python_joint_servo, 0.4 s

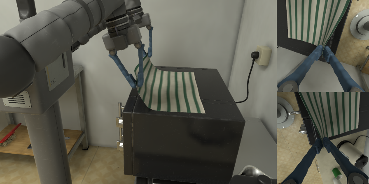R joints 117 48 -82 119 -120 124 -61, 453 -189 1200, 30 0 -95, 95 1 30, 2. L joints 122 39 -89 117 -113 115 -49, 454 127 1200, 30 0 -95, -95 -1 -30, 2. Camera 541 -801 1455, -12 90 -42, 99 14 1
right.servo_j([2.036, 0.839, -1.433, 2.083, -2.098, 2.157, -1.058])
right.gripper.move(0.002)
left.servo_j([2.131, 0.679, -1.548, 2.040, -1.978, 2.010, -0.858])
left.gripper.move(0.002)

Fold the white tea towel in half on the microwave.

right.servo_j([2.054, 0.808, -1.460, 1.992, -2.083, 2.179, -1.127])
right.gripper.move(0.000)
left.servo_j([2.144, 0.651, -1.571, 1.950, -1.953, 2.037, -0.932])
left.gripper.move(0.000)
